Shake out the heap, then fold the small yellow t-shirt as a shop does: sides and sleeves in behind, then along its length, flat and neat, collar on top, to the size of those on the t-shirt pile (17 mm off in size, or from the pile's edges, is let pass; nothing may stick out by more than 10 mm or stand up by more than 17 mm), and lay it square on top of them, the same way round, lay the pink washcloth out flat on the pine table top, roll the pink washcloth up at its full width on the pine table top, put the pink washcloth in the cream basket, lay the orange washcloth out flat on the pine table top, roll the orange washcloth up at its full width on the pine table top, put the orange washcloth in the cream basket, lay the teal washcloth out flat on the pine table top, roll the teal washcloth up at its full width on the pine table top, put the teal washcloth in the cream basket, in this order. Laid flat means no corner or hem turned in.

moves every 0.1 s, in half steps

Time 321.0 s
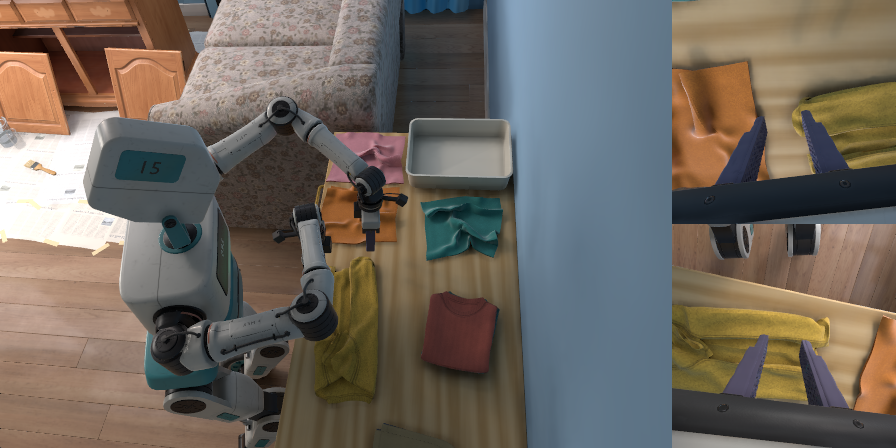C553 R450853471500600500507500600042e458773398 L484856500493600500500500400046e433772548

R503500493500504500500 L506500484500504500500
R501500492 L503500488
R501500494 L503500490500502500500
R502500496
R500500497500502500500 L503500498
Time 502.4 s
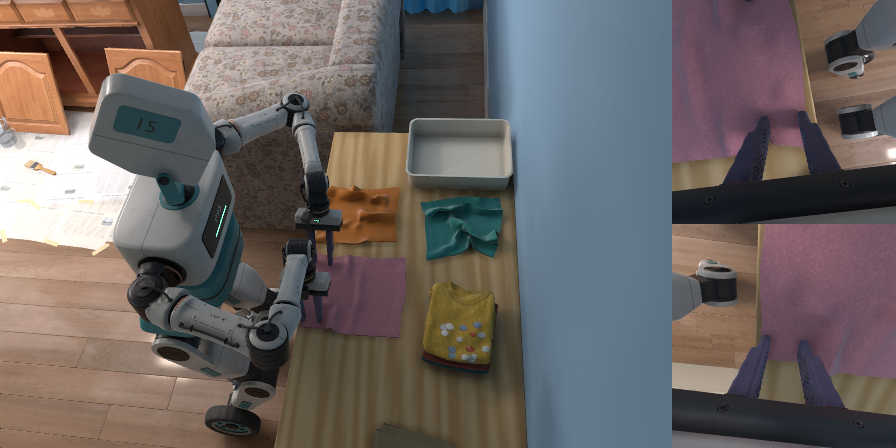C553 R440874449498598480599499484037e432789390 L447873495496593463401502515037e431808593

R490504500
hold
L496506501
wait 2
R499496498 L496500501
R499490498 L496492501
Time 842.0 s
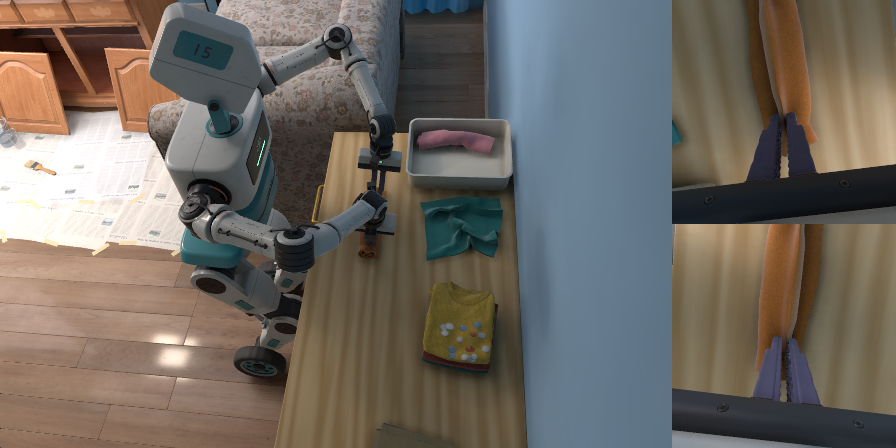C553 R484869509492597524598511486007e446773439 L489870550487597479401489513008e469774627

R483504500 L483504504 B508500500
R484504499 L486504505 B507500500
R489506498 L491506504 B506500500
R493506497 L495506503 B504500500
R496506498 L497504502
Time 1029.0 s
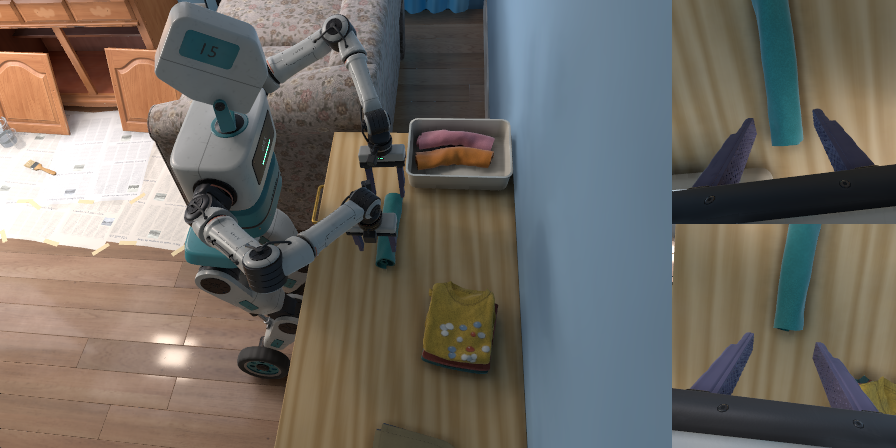C553 R489843485506598519599496487080e431764421 L499852539508599485401510513077e471759615

R469468446 L497502475509498491500
R467468447497500502500 L496504473511498492500
R463468448498500504500 L496506471515498490500
R456468448498500504500 L493510463515498487500
R448468448496500505500e444500473 L491514457515498487500
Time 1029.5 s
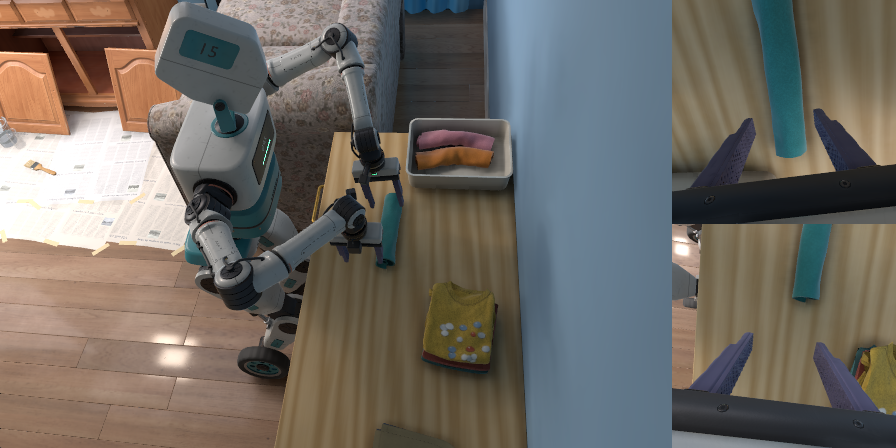C553 R479834470505599516599497487080e417765412 L498854530517598497402518513077e472756599

R448468451 L491518457518498487500
R447472457496500505500 L494522460518498487500
R454478467 L496526473515500490500
R463484475 L500532486511500492500
R471490484 L505544494507500495500e498520460
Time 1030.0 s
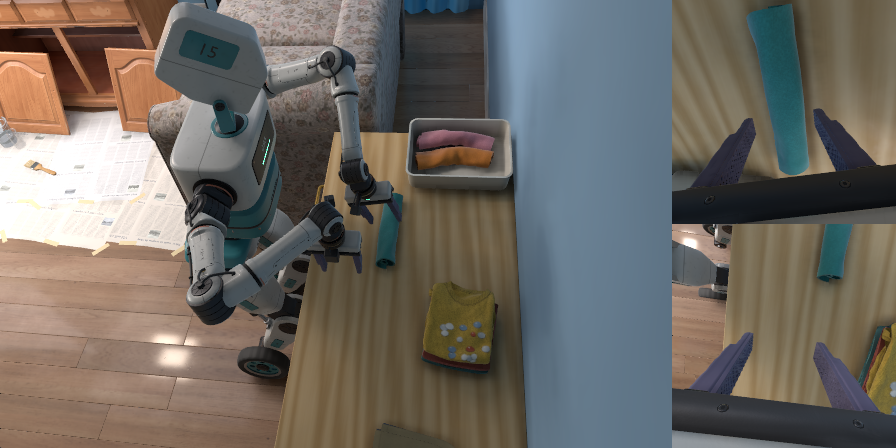C553 R466827460503599514599499487080e403768406 L496860522527595512404525515077e470758578

R479494488 L508554497e504528475
R487496492498500501500 L509548499e513538493
R490498497 L506536498e515540504
L503518500e510524507
L500506500
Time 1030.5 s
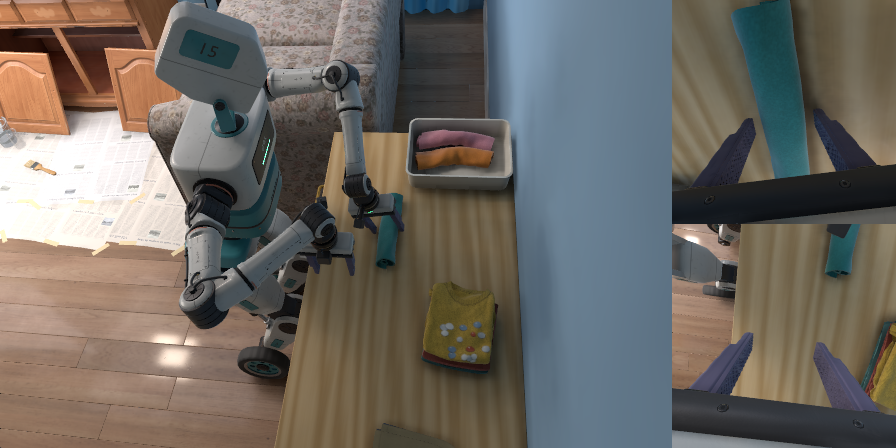C553 R462826458502599514599499487080e400769405 L498871521528595513405526515077e472767576

hold
hold
L501502502500500500475
L501504502
L502504503
L502504503
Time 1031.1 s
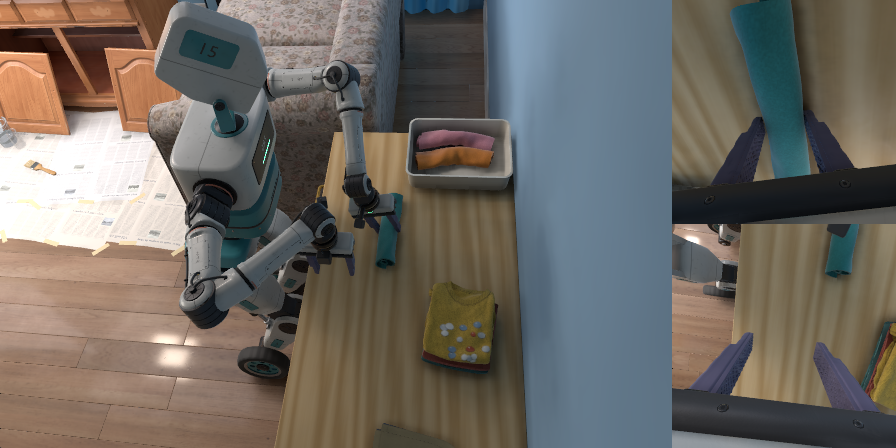C553 R462826458502599514599500487080e400769405 L498872522528595513405526515052e472767576

hold
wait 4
L500500500500498500490
L500502500500498500490
L500502500500500500490
L500502500
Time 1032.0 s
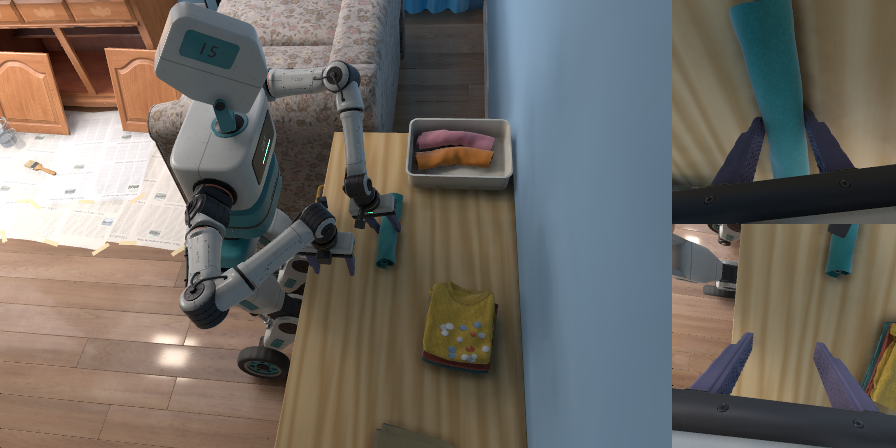C553 R462826458502599514599500487080e400769405 L498872522528595513405526515044e472767576

L501502502500500500490
L500502500500500500490
L500500500
L500500500500500500492
hold
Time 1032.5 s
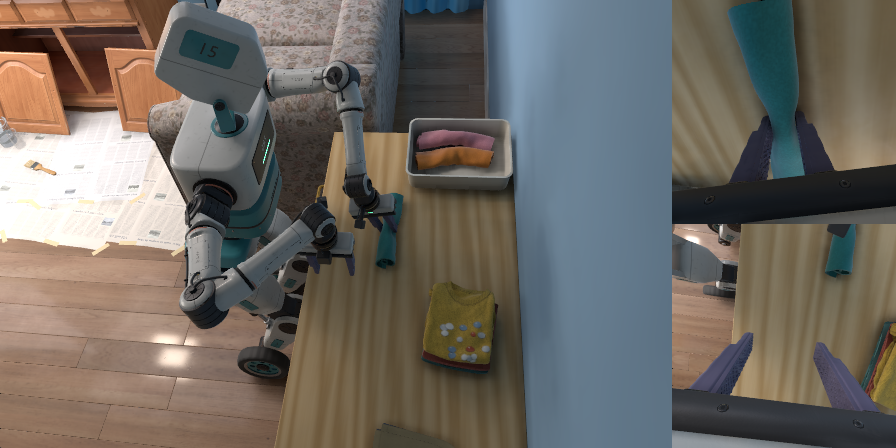C553 R462826458502599514599500487080e400769405 L498872522528595513405526515029e472767576

hold
L500502500500500500496
hold
L500502500500500500496
hold
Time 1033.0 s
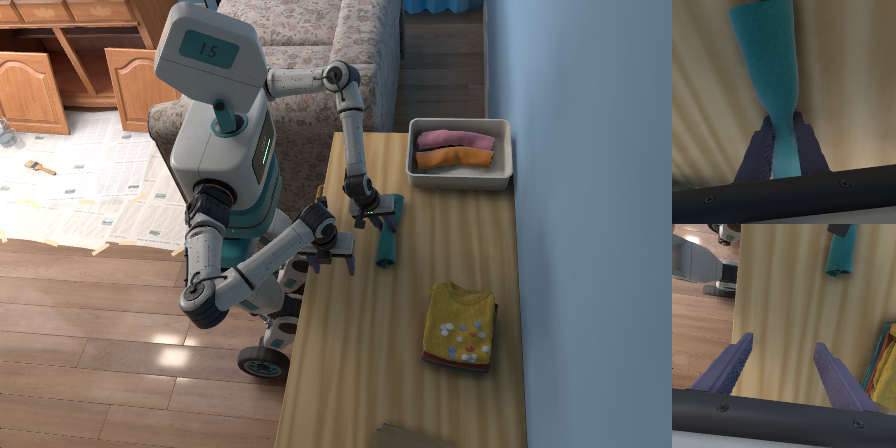C553 R462826458502599514599500487080e400769405 L498872522528595513405526515024e472767576

L499504498500502500496
hold
L500502500
hold
hold
L500490500
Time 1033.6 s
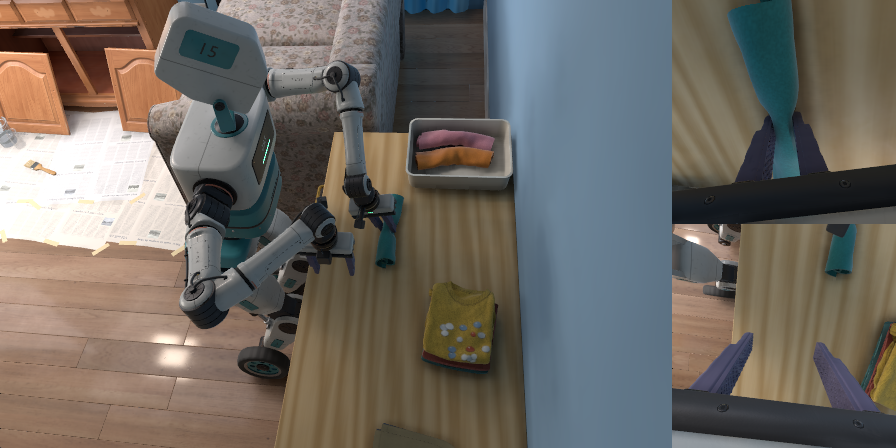C553 R462826458502599514599500487080e400769405 L498872522528595513405526516022e472767576

L499476498
L499462498
L501450502501500502500
L503438505501506502500
L503434508501512502500
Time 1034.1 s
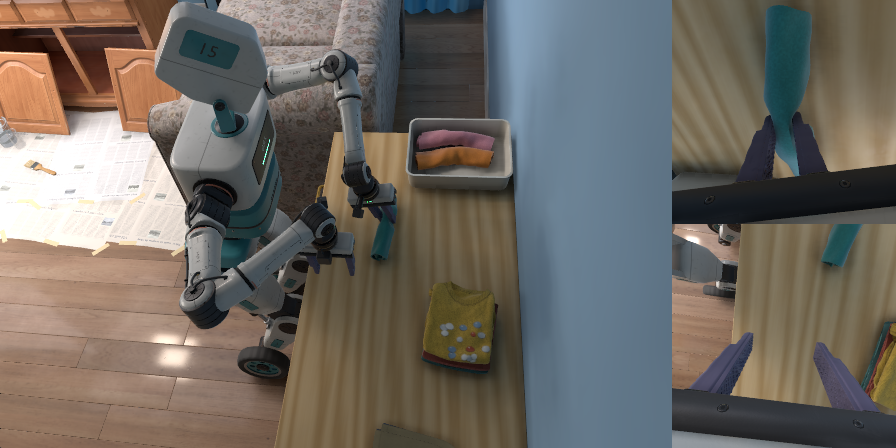C553 R462826458502599514599500487080e400769405 L499859522528595512405525519022e471761579

L505432514501516502500
L510432520501520502500
L512438523500522503500
L514444527500524503500
L518452529502526503500
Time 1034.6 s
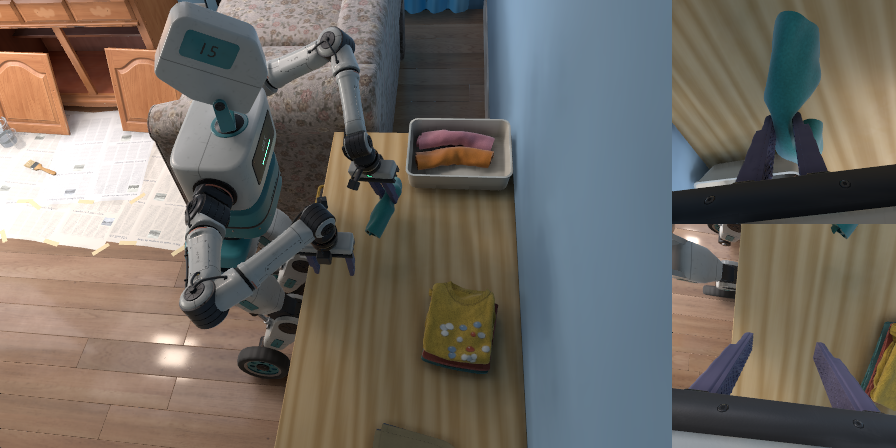C553 R462826458502599514599500487080e400769405 L502842529528596506411524538021e470753592

L522458531502528503500
L524468530502528503500e495490545
L523474528502526503500
L521482522502520503500
L517490517501514502500
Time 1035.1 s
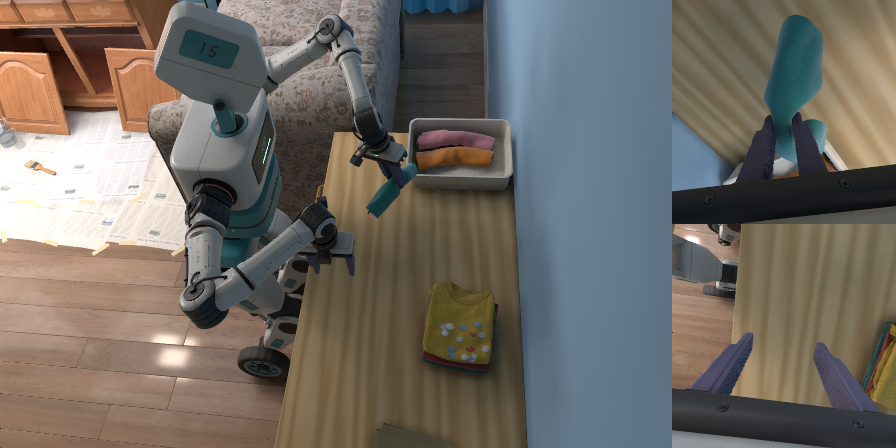C553 R462826458502599514599500487080e400769405 L508835536526596502421520558021e469751604

L509496509
hold
hold
hold
hold
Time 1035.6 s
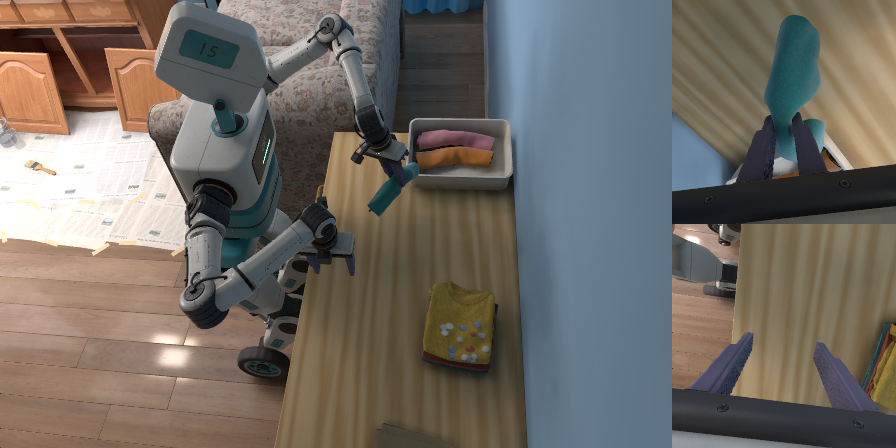C553 R462826458502599514599500487080e400769405 L508834536526596501422520559021e469751605

hold
hold
hold
hold
hold
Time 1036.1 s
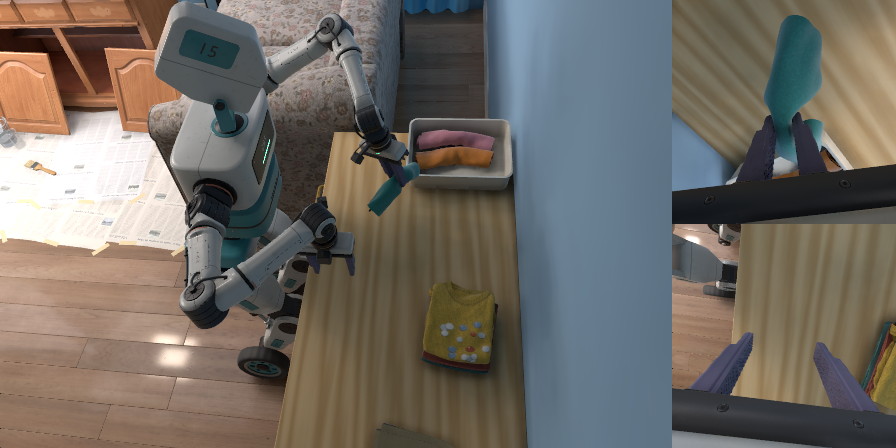C553 R462826458502599514599500487080e400769405 L508834536526596502422520559021e469751605

hold
hold
hold
hold
hold
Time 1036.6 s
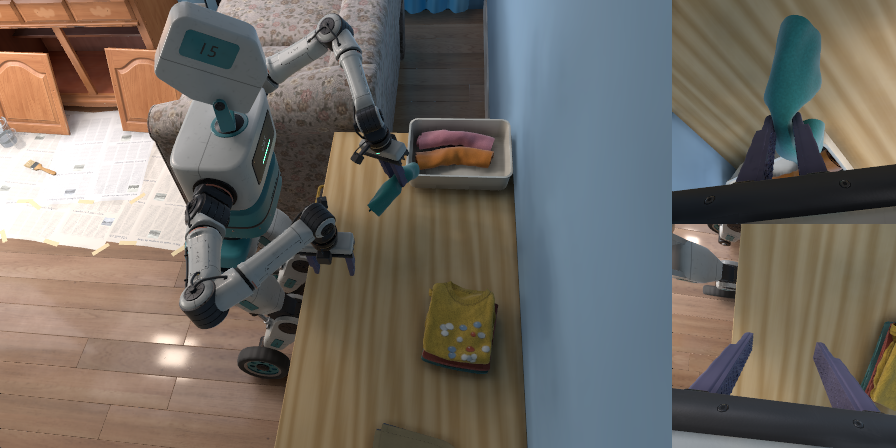C553 R462826458502599514599500487080e400769405 L508834536526596502422520559021e469751605

hold
hold
L506494508500506500497
L513490515499512498500
L521486519499518498500
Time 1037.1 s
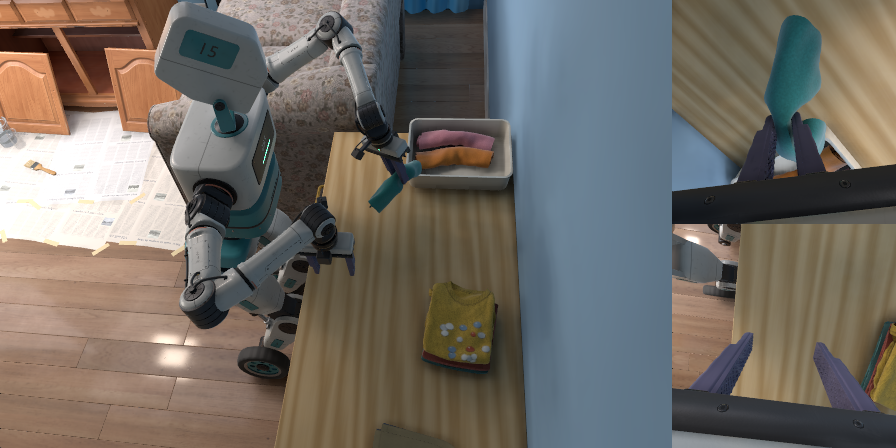C553 R462826458502599514599500487080e400769405 L510833538527596499426521564020e469751608

L529486523500522500500
L535486529500526500500
L536486530500528500500
L539486531499530498500
L541488530499530498500
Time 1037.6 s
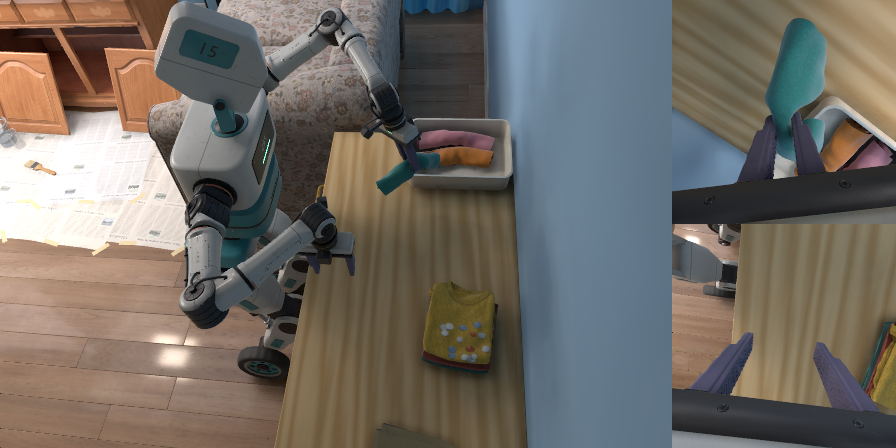C553 R462826458502599514599500487080e400769405 L520829546526596492445522581020e469755617

L542490531500528500500
L542492531500528500500
L542496531499530498500
L542498531499530498500
L542500531499530498500
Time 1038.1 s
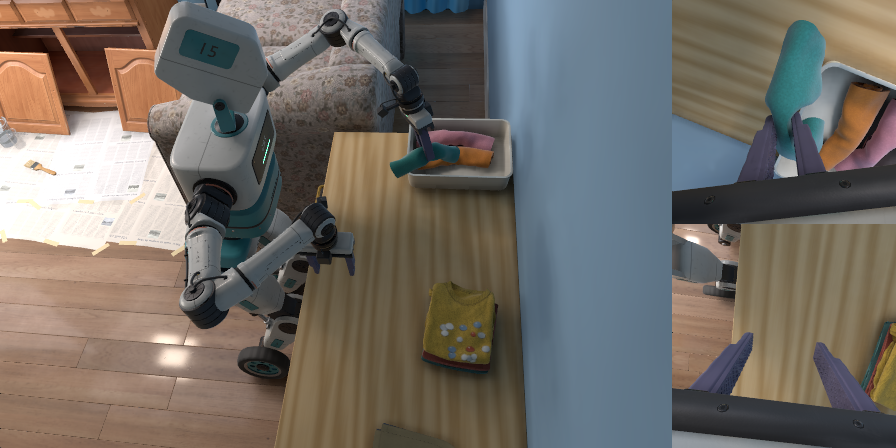C553 R462826458502599514599500487080e400769405 L532827555523596484469523592020e469760624

L544500530500530497500
L544502530502528499500
L544502530500528500500
L545504529499530498500
L545506529499530498500
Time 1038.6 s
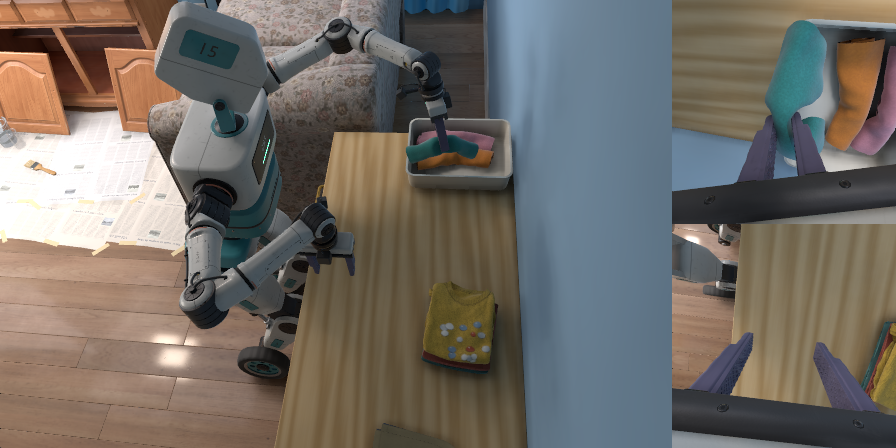C553 R462826458502599514599500487080e400769405 L544828563518596477496524597020e471767624

L545510529499528498500
L543518526499524498500
L531532520497516500500
L517542510
L511538505499504498500
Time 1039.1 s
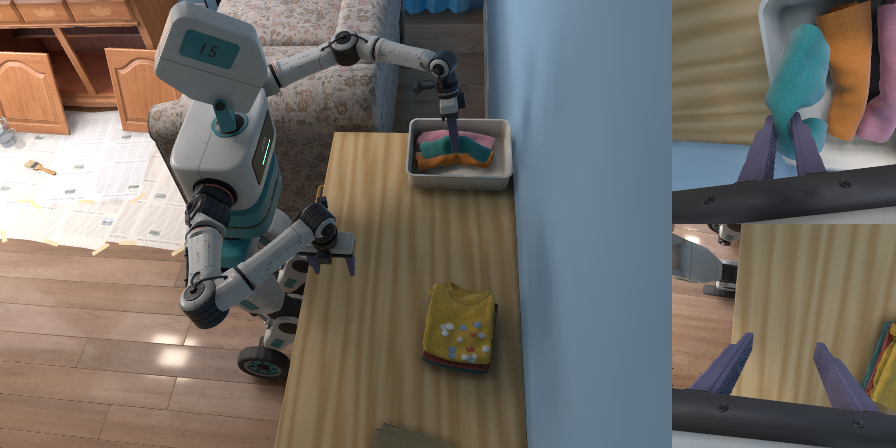C553 R462826458502599514599500487080e400769405 L552836568514595473510526596020e475774619

L506526501
L503514500
hold
hold
hold
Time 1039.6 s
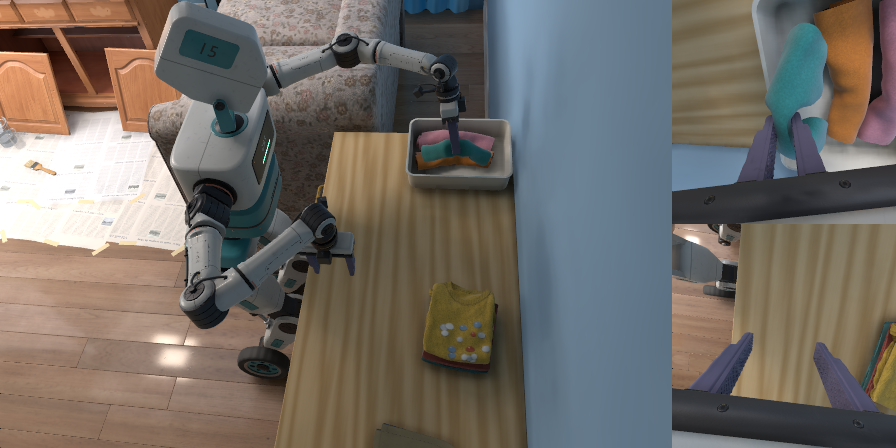C553 R462826458502599514599500487080e400769405 L553839568515595473511526596020e475776619

hold
hold
hold
hold
hold
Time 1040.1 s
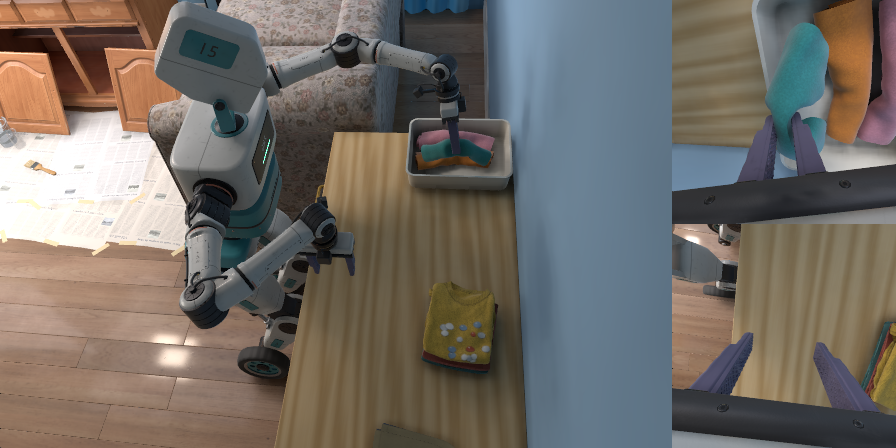C553 R462826458502599514599500487080e400769405 L553839568515595473511526596020e475776619

hold
hold
hold
hold
hold
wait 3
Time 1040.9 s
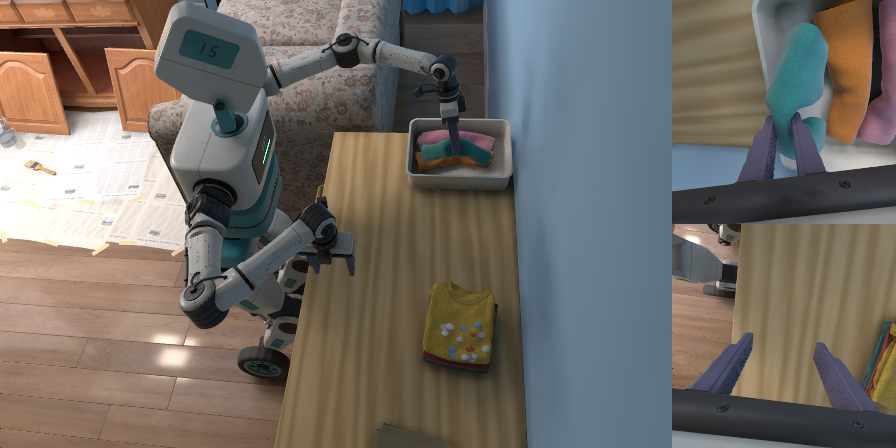C553 R462826458502599514599500487080e400769405 L553839568515595473511526596020e475776619

L500504497497498502500
L498506494494496502500
L499512491491496501500
L499516491488494501500
L499520491488494501500e494506516
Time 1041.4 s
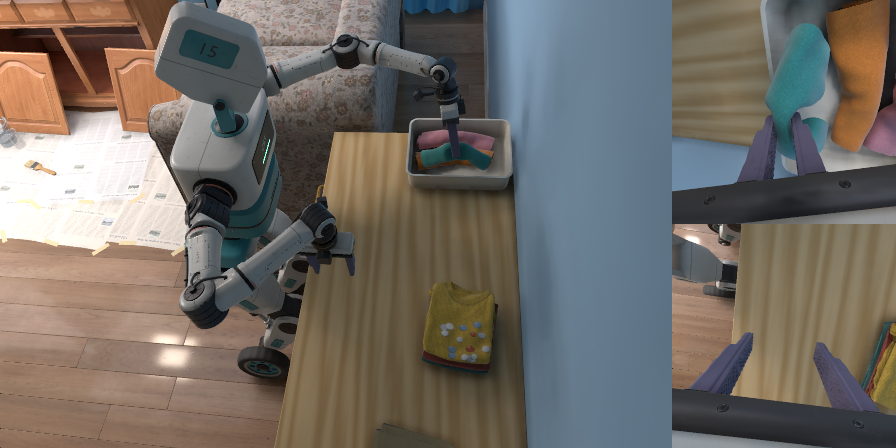C553 R462826458502599514599500487080e400769405 L553842567514593467507533594020e475779621

L499520491490494500500e496506515
L501522494490494500500
L499524496490496500500
L499524498493498500500
L499518498496498501500
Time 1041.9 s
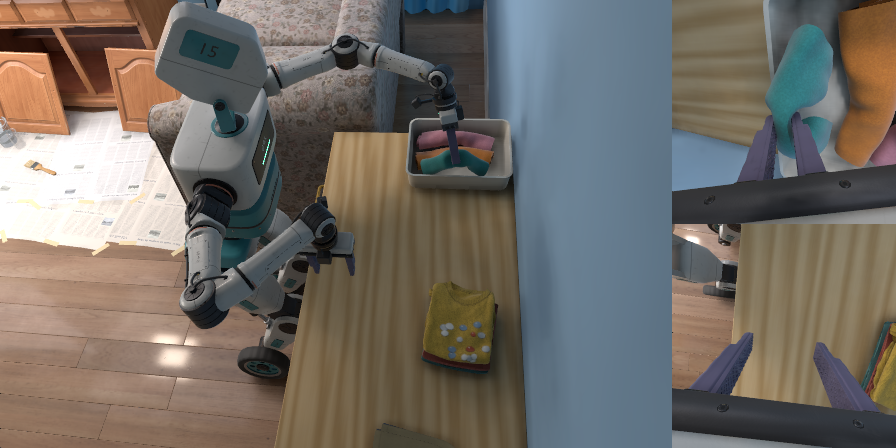C553 R462826458502599514599500487080e400769405 L552848565516590460503540592020e474782625

L500514497
L499512498
L500506500499500498500
hold
hold
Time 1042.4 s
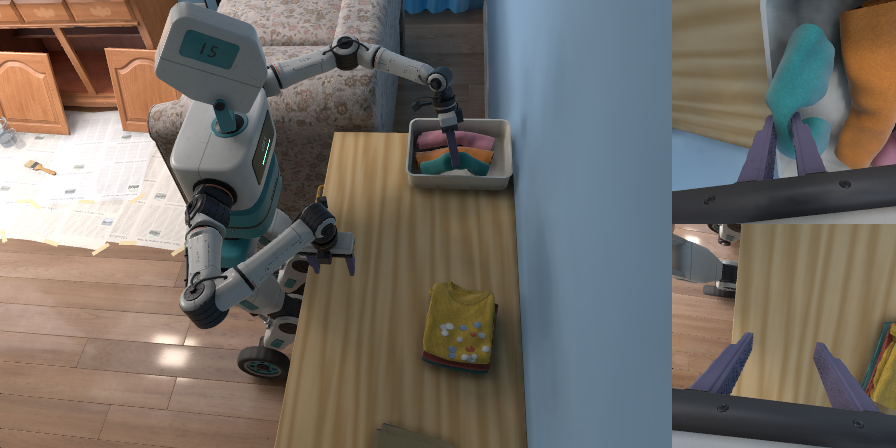C553 R462826458502599514599500487080e400769405 L552850565516590459503541591020e474783625

hold
hold
hold
hold
hold
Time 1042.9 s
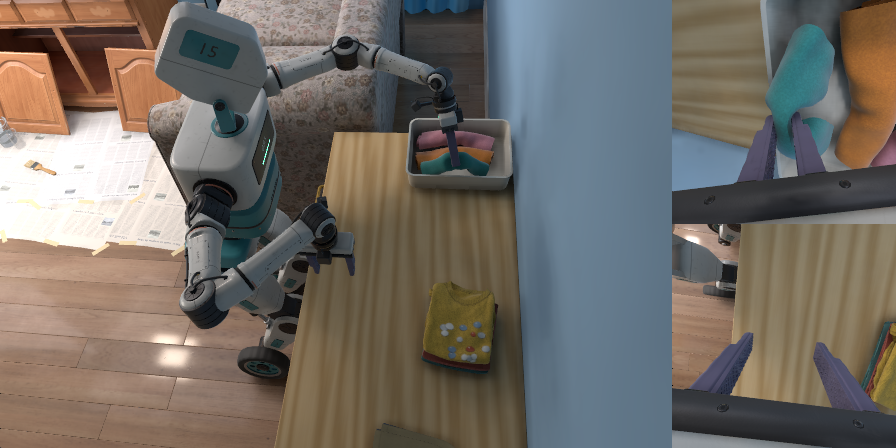C553 R462826458502599514599500487080e400769405 L552850565516590459503541591020e474783625

hold
hold
hold
hold
L500504500
L500508500
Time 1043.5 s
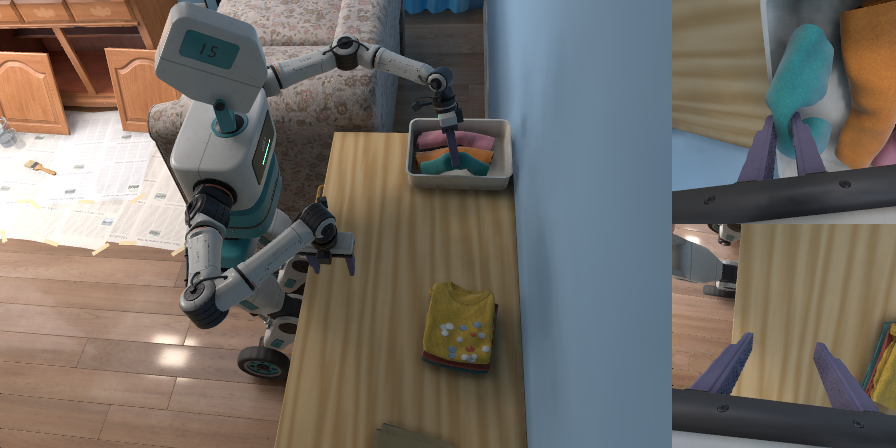C553 R462826458502599514599500487080e400769405 L552850565516590459503541591020e474784625

L500514500
L501518502
L500520503
L501520504
L503518510
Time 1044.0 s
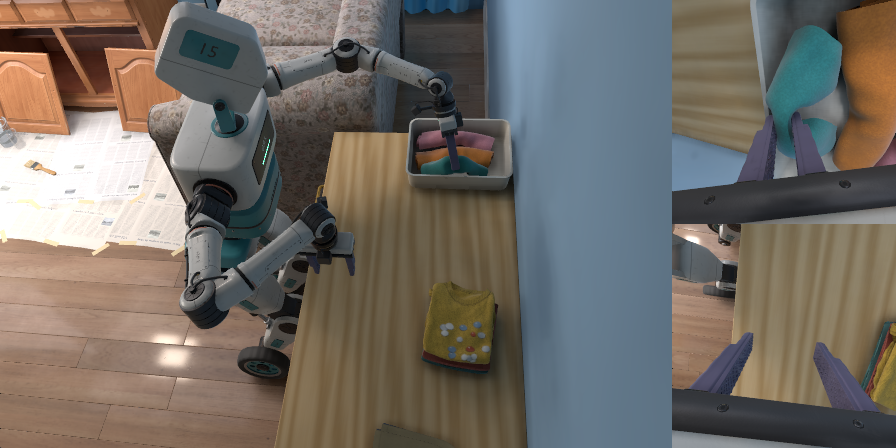C553 R462826458502599514599500487080e400769405 L552855566516590459503541591020e474786625

L503516515
L502514516500502500500
L501512519
L501514519500502500500
L503516518501502502500
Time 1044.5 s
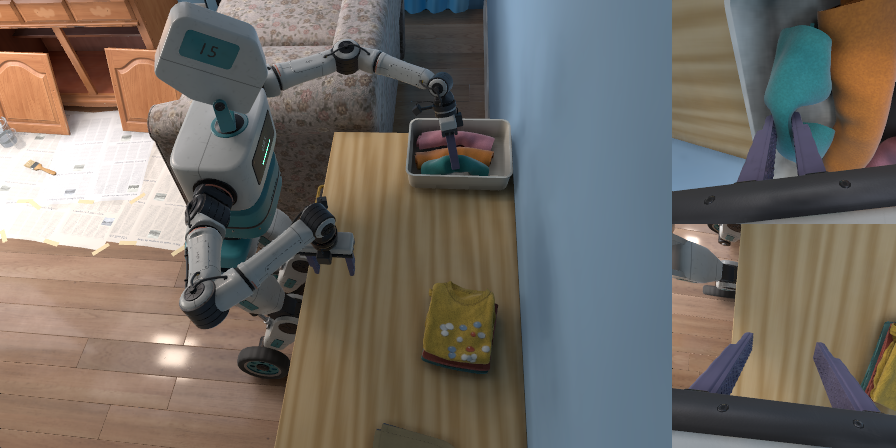C553 R462826458502599514599500487080e400769405 L553859570516590459504541591020e474788626

L502516516503502500500
L500516514507502500500
L500520514509502499500
L503522510509502499500
L501522509510502500500
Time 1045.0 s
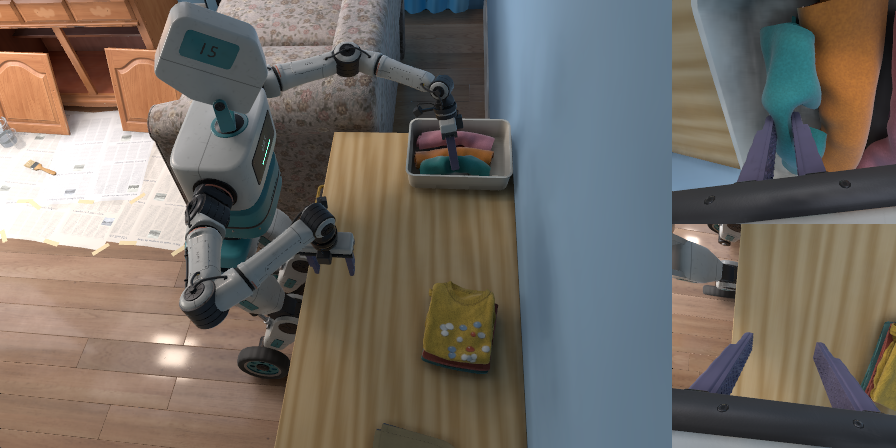C553 R462826458502599514599500487080e400769405 L554864574515592464506535593020e474790625

L502522506512502499500
L501522504512502499500
L500520503512502499500
L500514500509502499500
L500510500507500500500
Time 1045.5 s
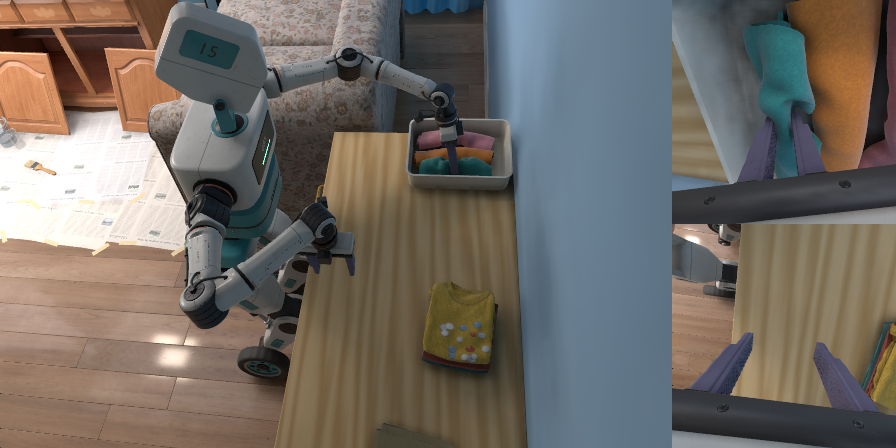C553 R462826458502599514599500487080e400769405 L554869575515595473508526596020e475791621

hold
hold
L500502500
hold
hold
L500500497500502500516
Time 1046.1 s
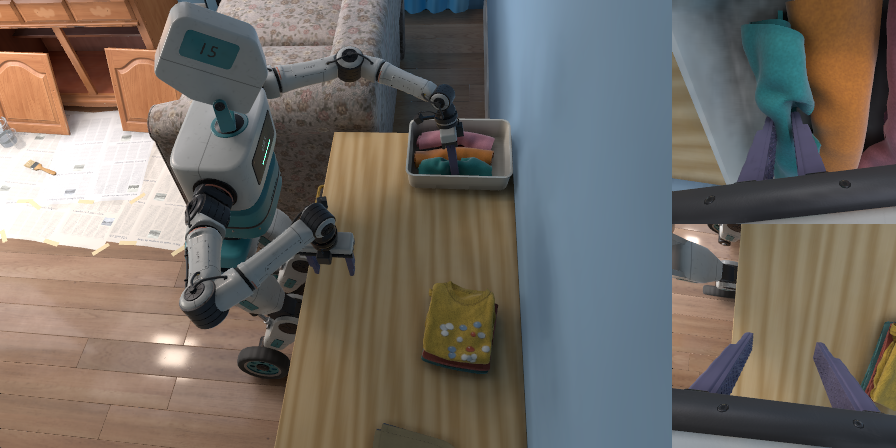C553 R462826458502599514599500487080e400769405 L554870575515596475507524597020e476791620

L499500496
L499500496
L499500496499500498500
hold
hold
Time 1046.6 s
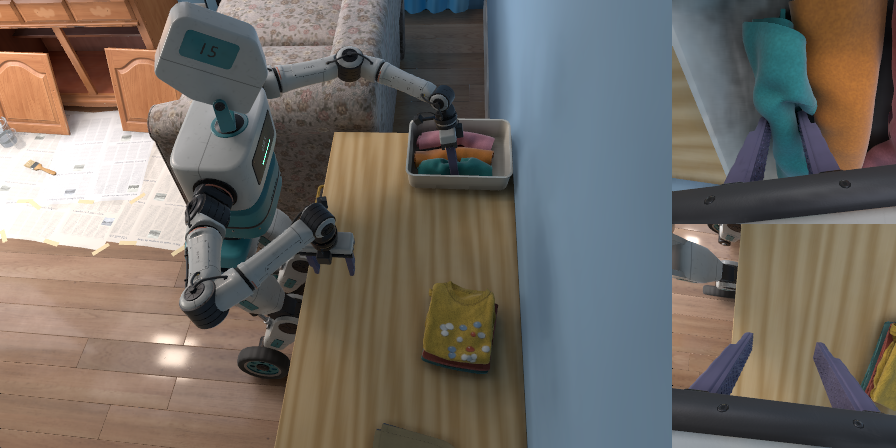C553 R462826458502599514599500487080e400769405 L554870574516595474508524597036e475791621

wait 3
L499498498500500500516
L499496496
L499494496501500502500
L499494496
hold
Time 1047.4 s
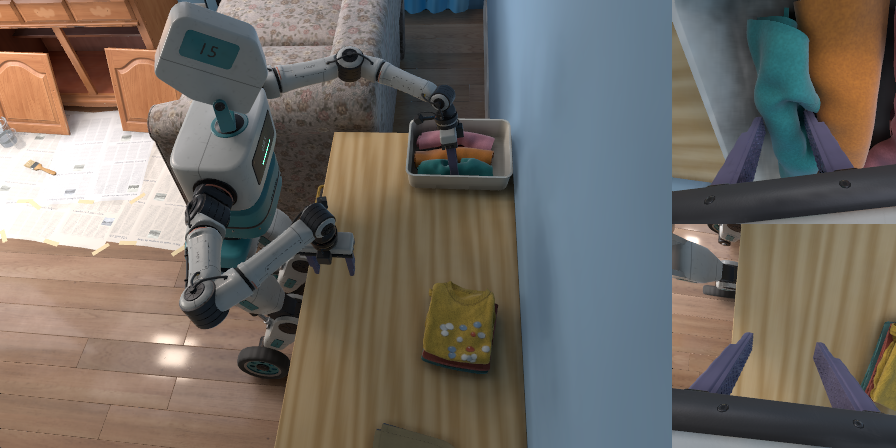C553 R462826458502599514599500487080e400769405 L553869573515596475508524597052e476790620

hold
hold
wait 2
L500490500
L501480502
L501468504502498499500
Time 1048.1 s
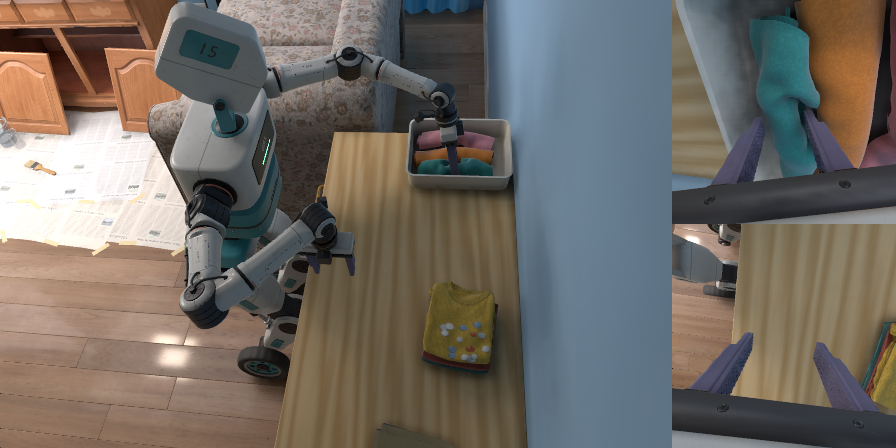C553 R462826458502599514599500487080e400769405 L554866573515596475508524597052e476789620

L499462506503498500500
L499454506504500499500
L498450504504500499500
L495448506507496503500
L493448507510492507500
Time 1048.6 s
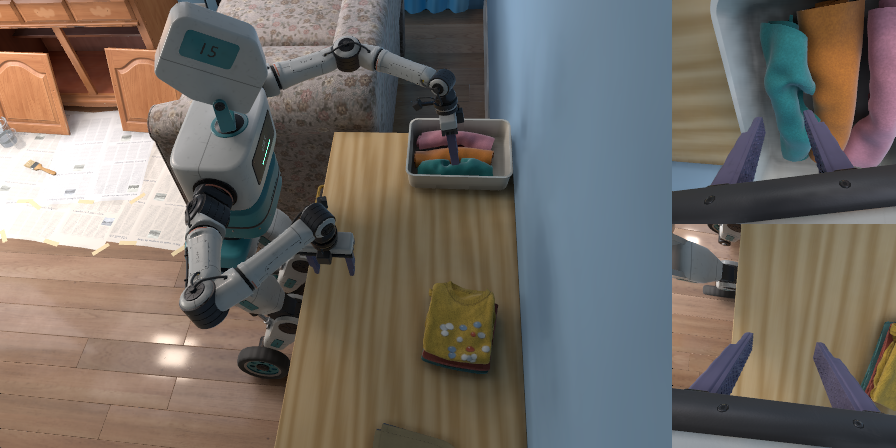C553 R462826458502599514599500487080e400769405 L553853575515597480505519598052e475782621

L490448507510492507500
L487450507510492507500
L486450508512492506500e499462481
L485450506512492506500
L483454507510492507500
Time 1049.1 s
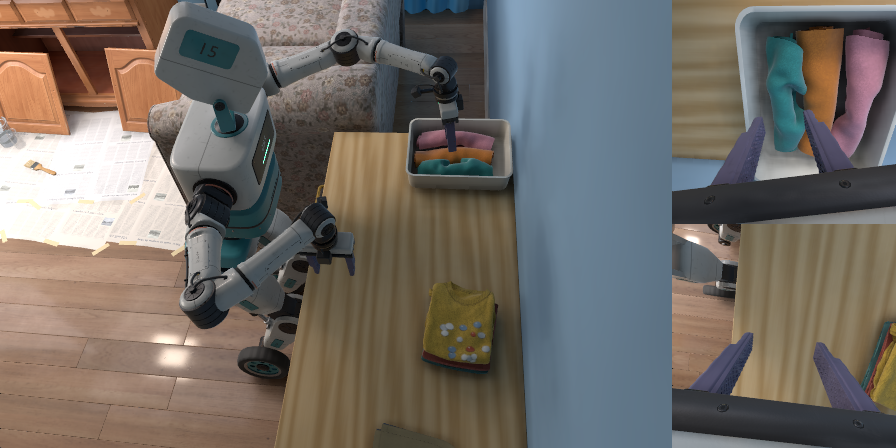C553 R462826458502599514599500487080e400769405 L549839577510599492497509600052e475773617

L483460507509492506500
L488468504508494504500
L490478503505496504500
hold
L498498501
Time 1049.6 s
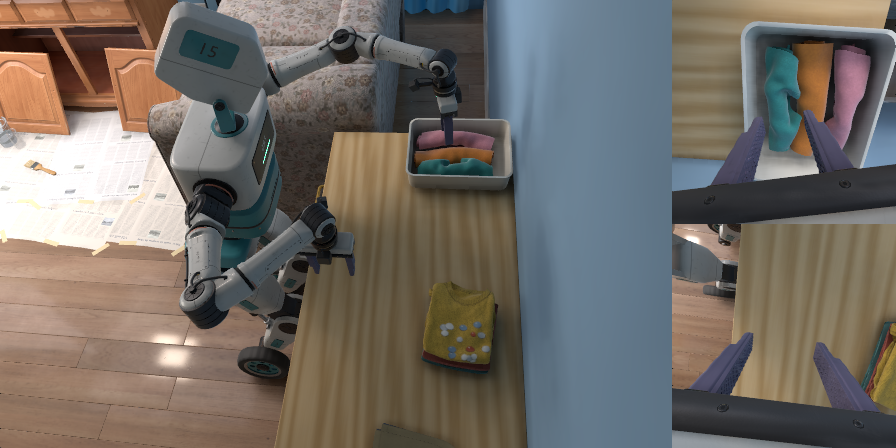C553 R462826458502599514599500487080e400769405 L546832578507600497492504600052e475768614

hold
hold
L508506497500500497506
L519512496503502493500
L530520493502504489500
L539524492502504486500
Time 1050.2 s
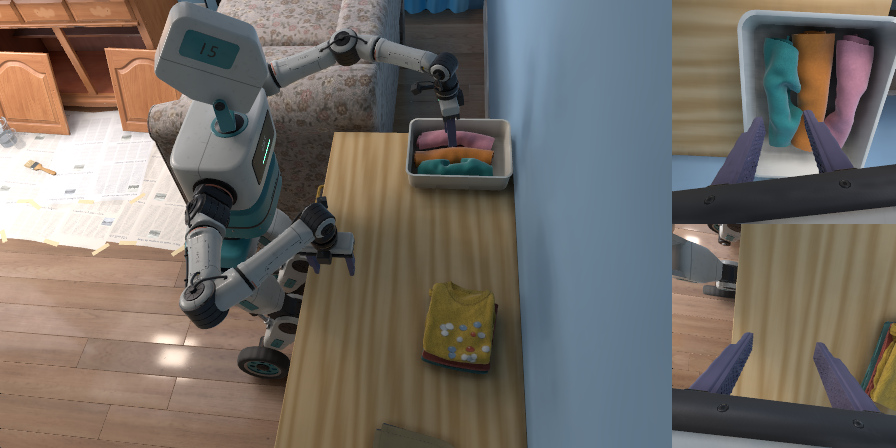C553 R462826458502599514599500487080e400769405 L550835577512599498494503600057e475770613

L543530494504502482500
L544536493506504481500
L541538493503506480500
L539538492502504482500
L535542494502504482500
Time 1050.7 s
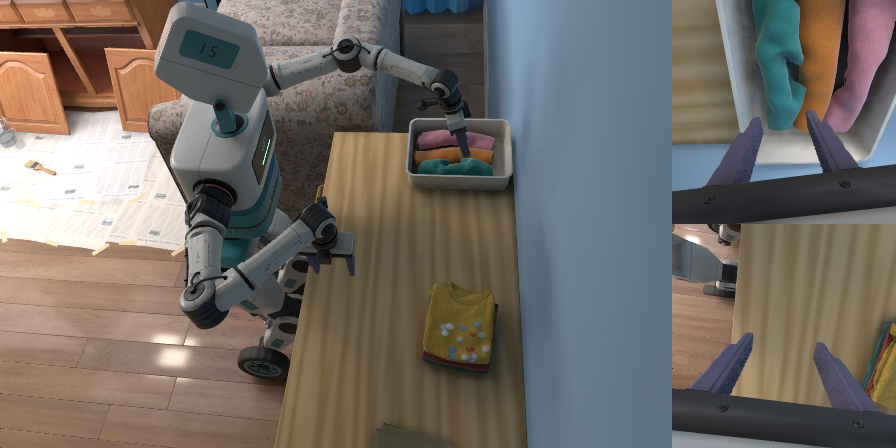C553 R462826458502599514599500487080e400769405 L561845575528596500498500600058e477775611

L533544494500506483500
L528544495500506483500
L524540495500504486500
L517532496500504490500
L512522499500502493500
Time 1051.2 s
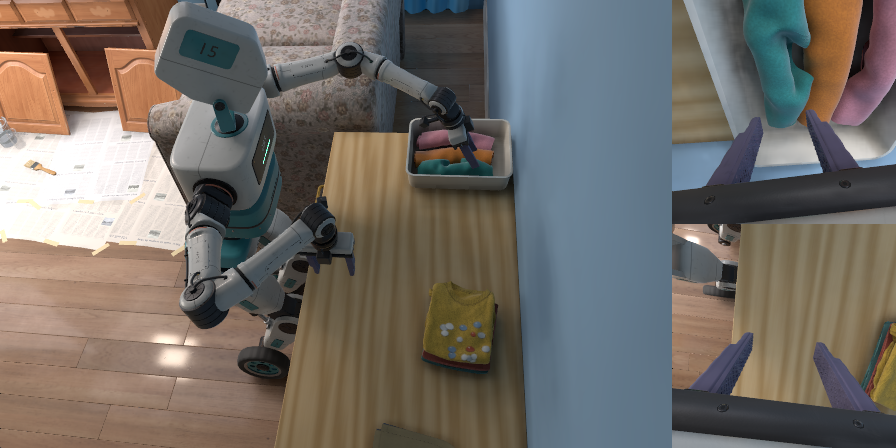C553 R462826458502599514599500487080e400769405 L569856574540592499502500600058e477781612

L504512499
hold
hold
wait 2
L504502499500500497500
L510508500
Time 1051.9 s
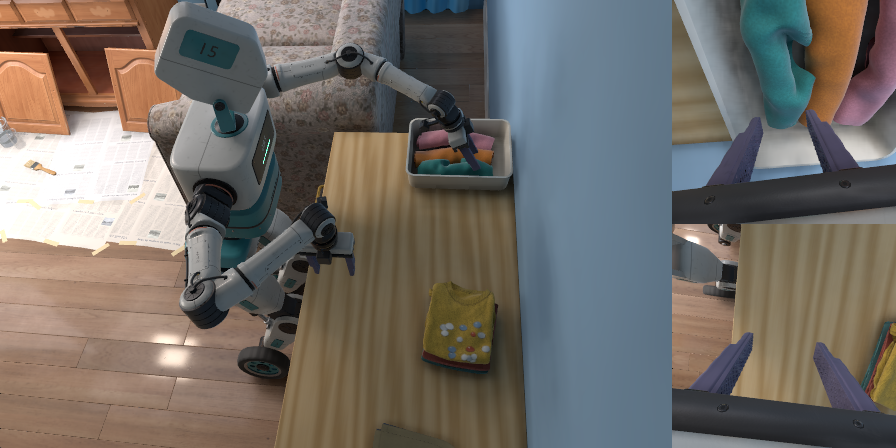C553 R462826458502599514599500487080e400769405 L569857574543590499503500600058e477781612

L514514500500502497500
L518518497499502496500
L518522497500502493500
L520524498500502493500
L518526497
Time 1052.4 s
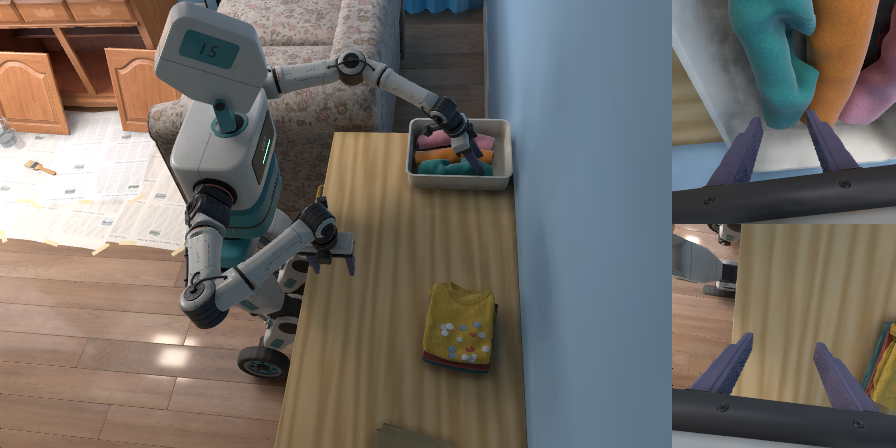C553 R462826458502599514599500487080e400769405 L574863573546589498504500600058e478786609

L515526497499500496500
L512526499
L510524500500500497500
L506520498
L504514499
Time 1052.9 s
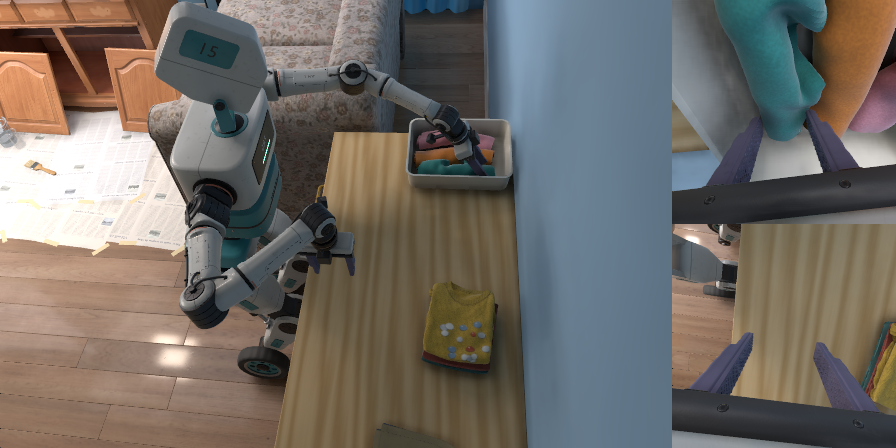C553 R462826458502599514599500487080e400769405 L577869573548588498505500600058e478791605

hold
L500506500
hold
hold
L500504500500500500490
L500504500500500500490
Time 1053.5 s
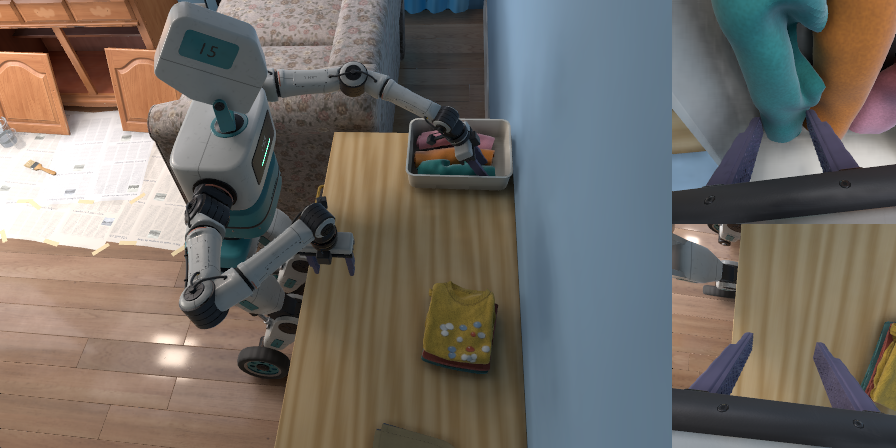C553 R462826458502599514599500487080e400769405 L577870573549587498504499600058e478792604

L499504498500500500490
L499504498498500501490
hold
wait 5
L500500500500500500490
L500500500500500500490
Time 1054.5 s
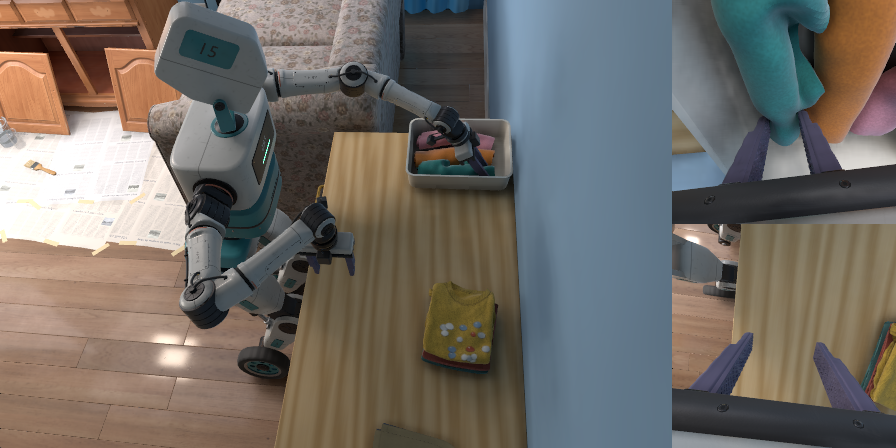C553 R462826458502599514599500487080e400769405 L577870573548587498504500600038e478792604

L501500502500500500490
L501500502500500500490
L500502500500500500493
hold
hold
